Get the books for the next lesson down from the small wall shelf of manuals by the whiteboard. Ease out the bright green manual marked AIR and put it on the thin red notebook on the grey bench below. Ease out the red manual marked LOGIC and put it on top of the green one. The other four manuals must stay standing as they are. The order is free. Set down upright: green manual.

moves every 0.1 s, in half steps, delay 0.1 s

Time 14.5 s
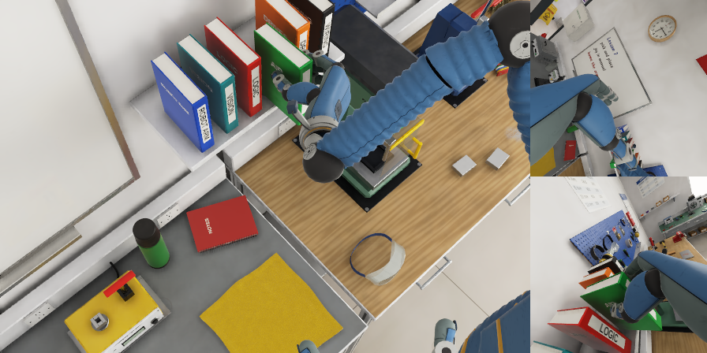C563 R515792464443543570578500563034t525544698i537604700m507604700r478604694e608704416 L536710292488503599598482512154t526517696i537333699m507332700r478331694e606726127

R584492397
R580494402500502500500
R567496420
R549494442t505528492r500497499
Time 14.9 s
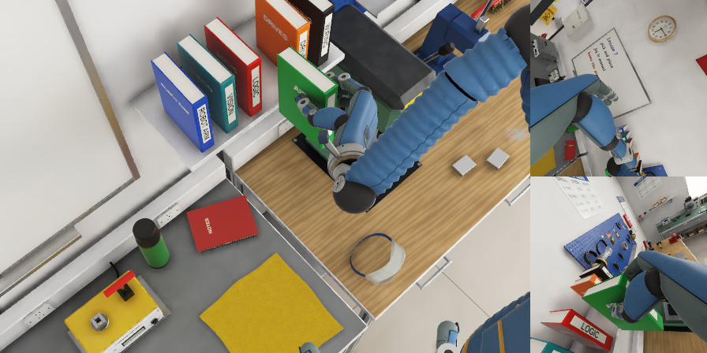C563 R530791446442542570577500563034t525544698i537604700m507604700r478604693e612697410 L536710291488503599598482512154t526517696i537333699m507332700r478331694e606726127

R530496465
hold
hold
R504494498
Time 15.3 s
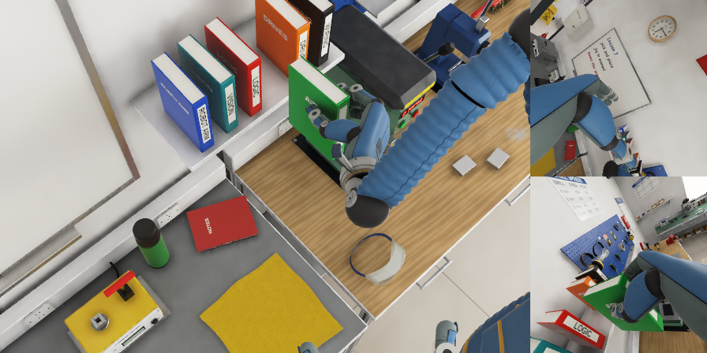C563 R533791441443542570578500563034t526544698i537604700m507604700r478603693e612696409 L536710291488503599598482512154t526517696i537333699m507332700r478331694e606726127

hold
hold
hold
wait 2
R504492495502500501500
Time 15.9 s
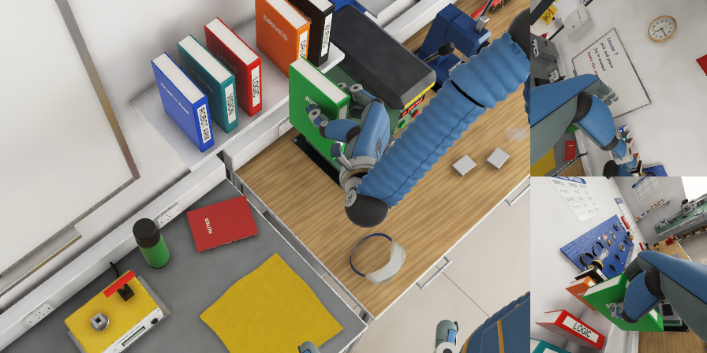C563 R533791442443543570578500563034t526544698i537604700m507604700r478603693e612696409 L536710291488503599598482512154t526517696i537333699m507332700r478331694e606726127

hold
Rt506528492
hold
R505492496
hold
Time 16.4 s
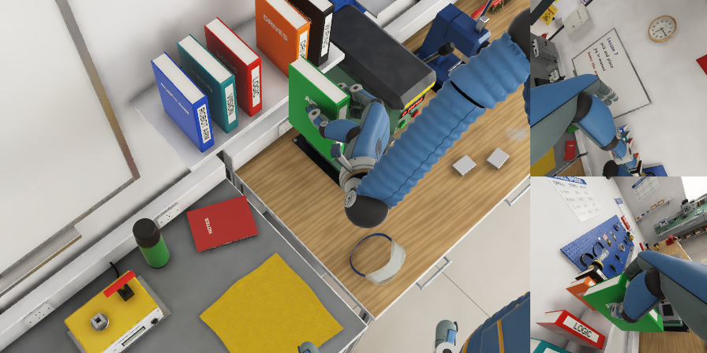C563 R533791441443542571578500563034t527544698i537604700m507603700r478603693e612696408 L536710291488503599598482512154t526517696i537333699m507332700r478331694e606726127

hold
R501522488502498501500e466518500
R496552478502494501500
R491590469503492502500
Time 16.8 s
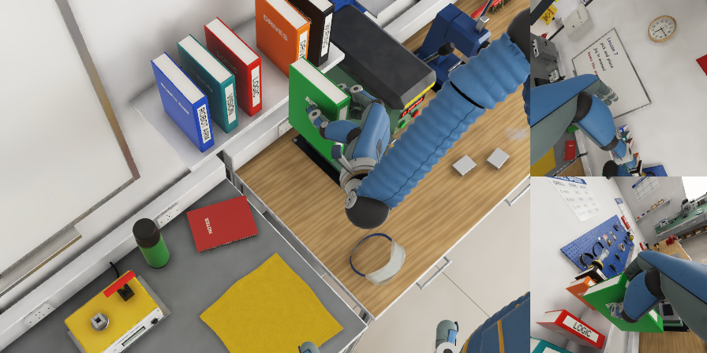C563 R533793441443542570578500563034t527544698i537604700m507603700r478603693e612696409 L536710291488503599598482512154t526517696i537333699m507332700r478331694e606726127

R487610463503488502500
R488624459503488502500
R489628457502486501500
R489628457502486501500
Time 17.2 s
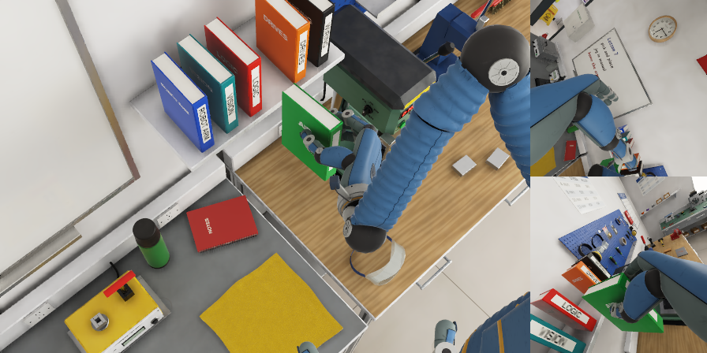C563 R530812435438539568574499568034t527544698i537604700m507603700r478602693e595704405 L535710291488503599598482512154t526517696i537333699m507332700r478331694e606725127

R488628459500486500500i499484495m500491496r500499500e387594473
R484628461500488500500
R480628463498488499500
R476630465499486502500
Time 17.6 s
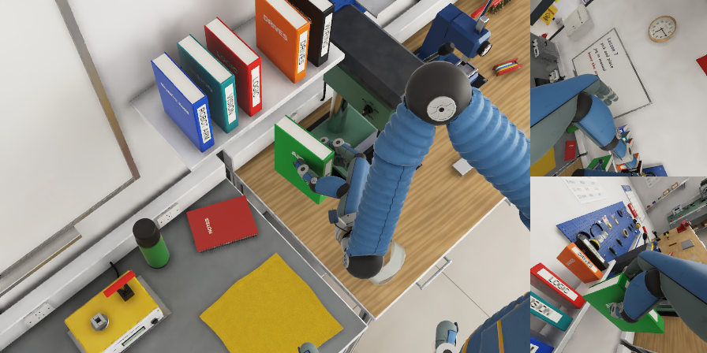C563 R526834429433537564569498573034t527544698i537605700m507603699r478602693e575720399 L536710291488503599598482512154t526517696i537333699m507332700r478331694e606725127

R476630465500486500500
R475628467500486500500
R473626469500486500500
R472626470498486499500
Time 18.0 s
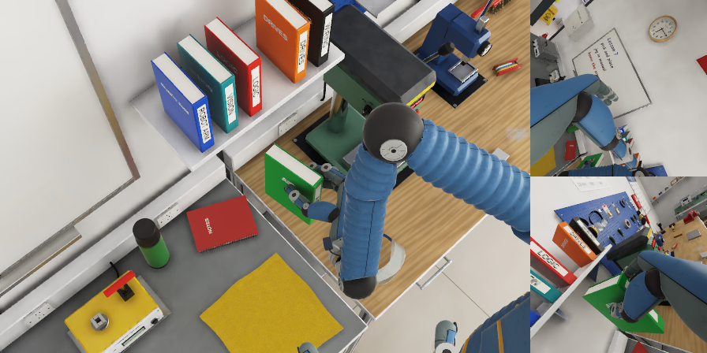C563 R520857423428535560563497577034t527544698i537605700m507603699r478602693e559740392 L535710291488503599598482512154t526517696i537333699m507332700r478331694e606725127

R470626473498486499500
R466626475500486500500
R462626478500486500500
R457624484500486500500
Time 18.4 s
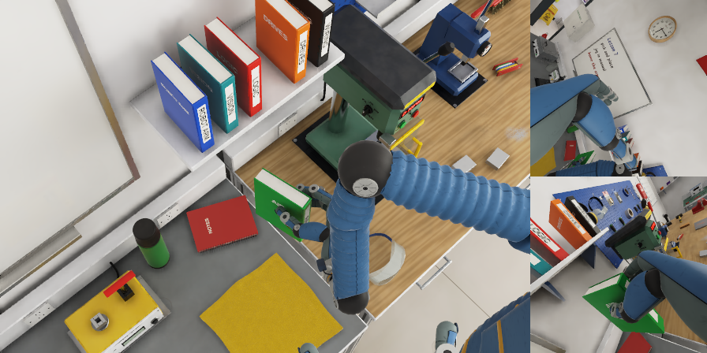C563 R514879418424534555558497582034t527544698i537605700m507603699r478602693e550761385 L536710291488503599598482512154t526517696i537333699m507332700r478331694e606725127

R453622493500486500500
R447616506500486500500
R443608518500486500500
R439598527
